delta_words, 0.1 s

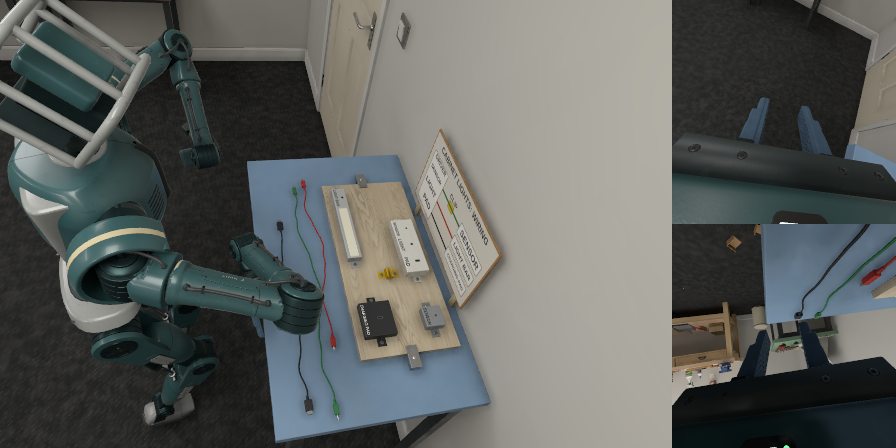R -30 1041 465, 34 64 -69, 89 1 45, 38. L -313 1038 1039, -34 64 69, 89 -1 45, 38. Base. Camera 1129, 10 79 61, 99 -13 0

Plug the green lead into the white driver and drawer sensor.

R right 1 down 1 tipaway 0 L right 1 tipaway 0 B549474464
